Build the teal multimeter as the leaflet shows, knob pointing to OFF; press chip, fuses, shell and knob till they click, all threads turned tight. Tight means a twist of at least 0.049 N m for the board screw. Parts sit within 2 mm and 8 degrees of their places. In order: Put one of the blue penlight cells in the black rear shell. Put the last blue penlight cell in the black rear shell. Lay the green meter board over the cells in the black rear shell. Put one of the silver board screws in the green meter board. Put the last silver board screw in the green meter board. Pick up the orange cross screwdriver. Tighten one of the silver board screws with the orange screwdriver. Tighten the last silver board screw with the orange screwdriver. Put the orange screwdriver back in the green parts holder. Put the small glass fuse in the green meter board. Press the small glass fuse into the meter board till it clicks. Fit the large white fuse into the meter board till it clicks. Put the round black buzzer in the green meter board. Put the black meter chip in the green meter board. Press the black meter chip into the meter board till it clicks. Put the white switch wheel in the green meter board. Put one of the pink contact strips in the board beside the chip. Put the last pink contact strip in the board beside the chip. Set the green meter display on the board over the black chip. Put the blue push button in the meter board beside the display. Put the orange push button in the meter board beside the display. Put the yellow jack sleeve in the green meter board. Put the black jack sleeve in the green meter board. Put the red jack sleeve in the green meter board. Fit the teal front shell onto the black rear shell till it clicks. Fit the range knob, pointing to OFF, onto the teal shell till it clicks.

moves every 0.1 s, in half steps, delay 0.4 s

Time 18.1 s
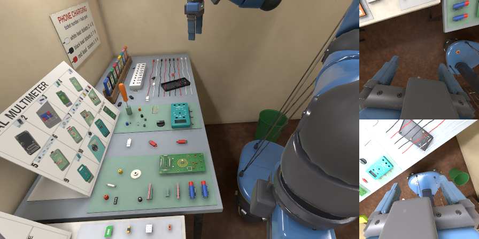C541 R513561460500600500536500593094e589527464 L529584268500600500537500593094e580537329

hold
B502501500
B506502500
B511505500
B516507501
B521510501
B526511500
B529513500
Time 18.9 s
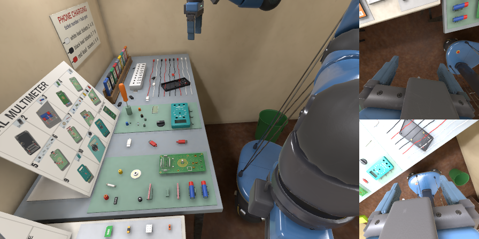C541 R511560460500600500536500593094e586527464 L527584268500600500537500593094e577537329

L498500501 B532514501
B533515501
B534515501
B534515501
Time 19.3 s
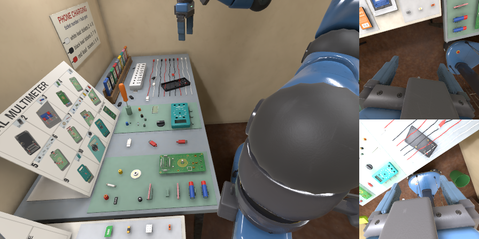C541 R500560459500600500536500593094e578527464 L517584268500600500536500593094e569537328

B533514501
B530513501
R503498501 B527512500
B524511500
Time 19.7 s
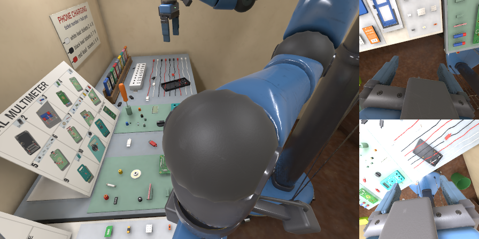C541 R484561458500600500536500593094e562527463 L501584266500600500536500593094e554537328

B520509501
B515506501
B510504500
hold
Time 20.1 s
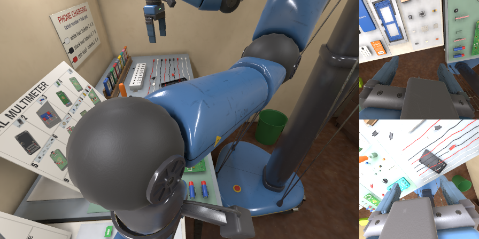C541 R469561458500600500536500593094e547527462 L487584266500600500536500593094e539537327

hold
hold
hold
hold
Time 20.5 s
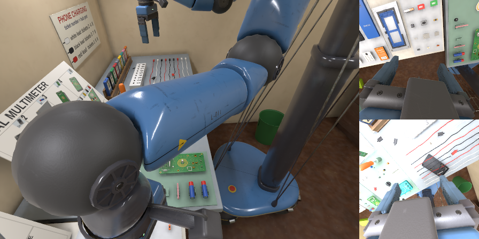C541 R462561457500600500536500593094e539527461 L480585265500600500536500593094e531537326

hold
hold
R500508500e500508500 L500508500e500508500
R503524501e500524500 L502524499e500524500
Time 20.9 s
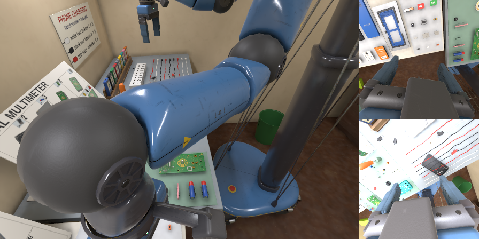C541 R464560457500600500536500593094e539527462 L482584265500600500536500593094e531537326

R503538501e500538500 L503538501e500538500
R500546500e502544499 L500546500e501542502
R499548498e502542499 L500548500e500542500
R500544500e502542499 L500544500e500540500
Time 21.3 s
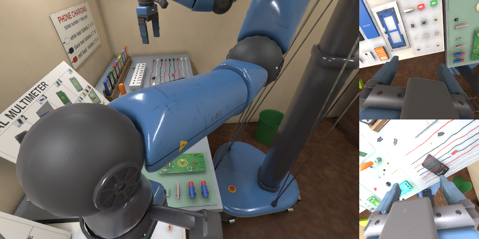C541 R463562457500600500536500593094e539527461 L481586265500600500536500593094e531537326

R500532500e498538501 L500532500e500540500
R500514500e496524499 L500514500e499528498
hold
hold
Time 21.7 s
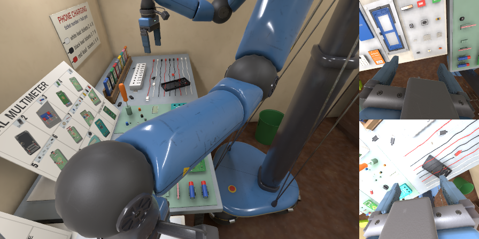C541 R463573457500600500536500593094e540536461 L481596265500600500536500593094e532546326

hold
hold
R512510504 L508500512500498500500
R524524509 L517500526500494500467
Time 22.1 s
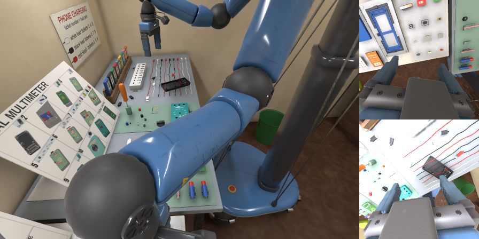C541 R463575457500600500536500593094e539542461 L481599265500600500536500593094e531552326

R546544516 L534500548500488500500
R567562523 L548500570500482500500
R592584532 L562512593500476500500
R606596537 L573526606502472499500
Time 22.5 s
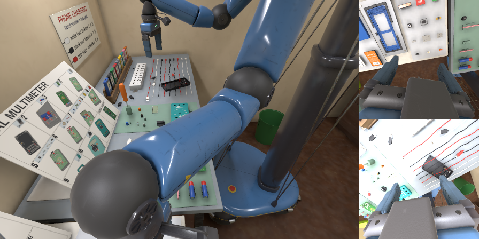C541 R466578458500600500536500593094e542544462 L483599268500600500534500594094e533554329

R613588539 L575550612502472499500
R615572538 L572570608502472499500
R617550538 L562576593502476499500
R617530538 L551570573500482500500
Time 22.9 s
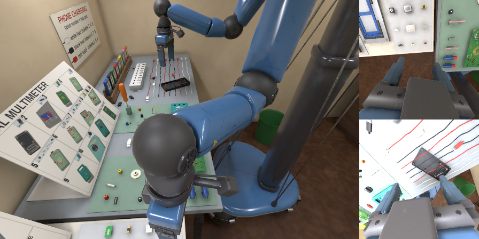C541 R481593463500600500536500593094e555554464 L493601284500600500520501598062e542560340

R615514538 L534552549500488500500
R613504539 L517532526500492500500
R615500538 L506516511
R615500538
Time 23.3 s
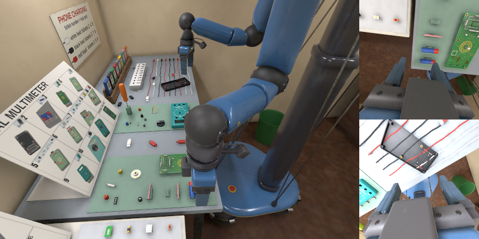C541 R507607472499600500536500593094e582564466 L508616305500600500501500600061e560566362

R613500539
R609500538
R596500532
R577500526
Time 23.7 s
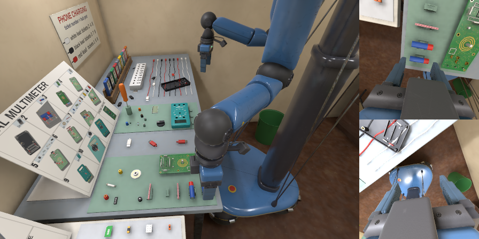C541 R533608480499600500536501593094e606566464 L512622311500600500496500600061e567566369

R551500518
R529502511 L500500500
R513502506
hold
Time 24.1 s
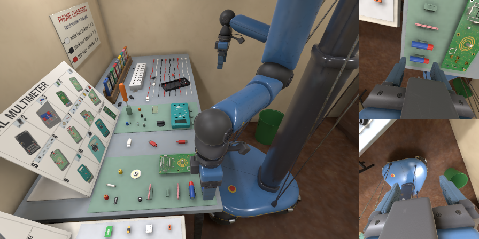C541 R555608488499600499536501593094e625562454 L512622311500600500496500600061e567566369

hold
hold
L502502499
L502506499502500499500
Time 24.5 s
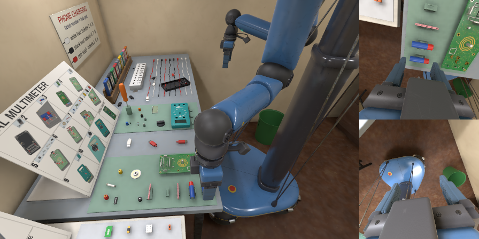C541 R561608490500600500536500593094e629560448 L512622311500600500496500600061e567566369

L501512502
L501516502
L502514499
L499508498
L500504500
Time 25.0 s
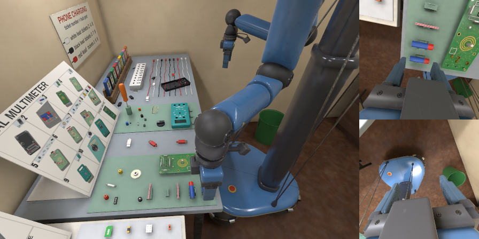C541 R561608490500600500536500593094e628560449 L512623311500600500496500600061e567566369

hold
hold
L500498500500500500483
hold
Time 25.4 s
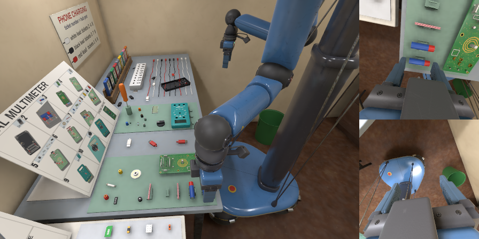C541 R561608490500600500536500593094e628560449 L512625311500600501496499600061e567566369

hold
L500500500
hold
hold
L498488501500500500496
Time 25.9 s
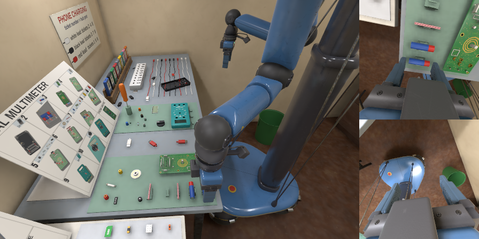C541 R561608490500600500536500593094e628560449 L512626311500600501496499600057e567566369

L496472506
L488454521500498500500
L478446541500496500500
L464458568500496500500
L453478590502494499500
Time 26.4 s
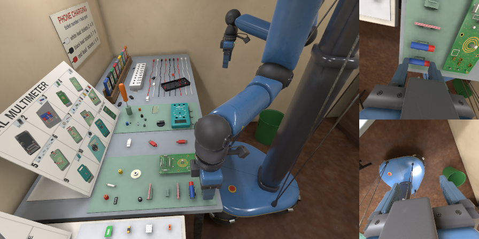C541 R561608490500600500536500593094e628560449 L512625311500600501496499600048e567566369

L446492608502492499500
L445498617501492502500
L449500622503492501500
L454502624503490501500
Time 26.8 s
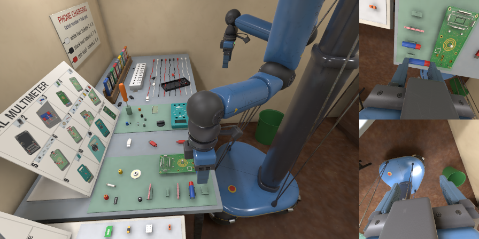C541 R561608490500600500536500593094e628560449 L507615320500600500493500600048e569566369

L459502625503490501500
L463500625503492501500
L468500626503492501500
L471500624503490501500
